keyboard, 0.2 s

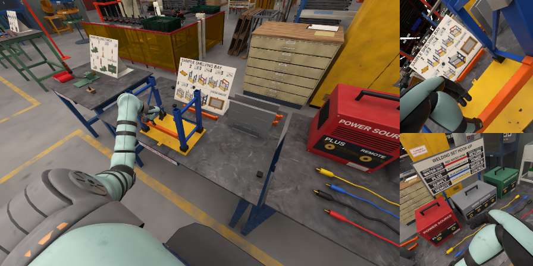R 477 140 28, -31 57 76, 93 34 12, 81, tips 13 -10 103, 18 89 104, 3 90 105. L -244 511 558, -5 100 4, -55 1 -84, 34, tips 13 -16 105, 18 -62 106, 3 -63 106. Base. Head 32 43. Camera 1405, -3 74 67, 100 5 0

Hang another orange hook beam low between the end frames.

L> r9 index 0 -2 0 middle 1 -1 0
